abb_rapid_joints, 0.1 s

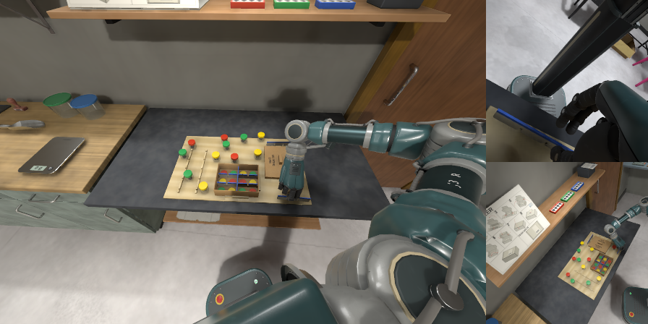R joints 88 75 -110 109 115 -88 -122, 323 -296 72, 0 0 -100, -87 48 0, 21, tips 16 29 124, 24 65 125, 7 65 125, -10 40 66, -22 39 60. Torso joints 714. Base. Head -21 52. Camera 123 -32 609, 57 -22 -79, -36 -93 0
MoveAbsJ [87.6,75.0,-109.7,109.1,114.7,-87.7,-122.0], vmax, fine, tool0;
g_MoveTo 20.9;
Set_thumb [15.5,28.8,124.1];
Set_index [23.8,64.7,125.3];
Set_middle [6.8,64.8,124.9];
Set_ring [-10.1,40.1,65.9];
Set_little [-21.7,39.0,59.8];
Set_torso [714.2];
Set_base [0.0,0.0,0.0];
Set_head [-21.0,51.9];

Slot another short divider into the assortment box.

MoveAbsJ [85.8,76.8,-110.5,109.4,112.4,-87.4,-125.9], vmax, fine, tool0;
g_MoveTo 21.1;
Set_thumb [15.5,29.0,124.1];
Set_index [23.8,65.3,125.3];
Set_middle [6.8,64.2,125.0];
Set_ring [-10.1,40.2,65.9];
Set_little [-21.4,38.9,59.9];
Set_base [-0.1,-0.2,0.0];
